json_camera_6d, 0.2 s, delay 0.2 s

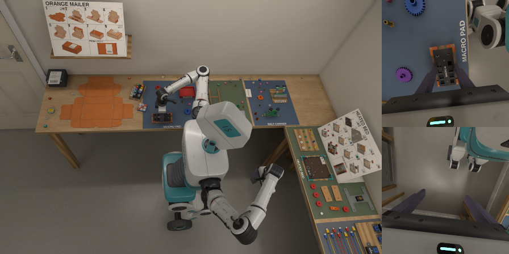R 350 330 1397, -10 50 86, -11 -86 49, 128. L -203 -74 1846, -10 51 86, 9 86 -50, 57. Base. Camera 2394, 10 -51 -86
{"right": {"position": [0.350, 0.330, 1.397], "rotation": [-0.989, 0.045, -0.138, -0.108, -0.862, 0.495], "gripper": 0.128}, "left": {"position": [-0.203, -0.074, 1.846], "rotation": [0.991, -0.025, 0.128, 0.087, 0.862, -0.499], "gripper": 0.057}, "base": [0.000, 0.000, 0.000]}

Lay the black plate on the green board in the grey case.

{"right": {"position": [0.350, 0.330, 1.397], "rotation": [-0.989, 0.045, -0.138, -0.108, -0.862, 0.495], "gripper": 0.128}, "left": {"position": [-0.205, -0.073, 1.848], "rotation": [0.992, -0.021, 0.124, 0.080, 0.865, -0.495], "gripper": 0.072}, "base": [0.000, 0.000, 0.000]}
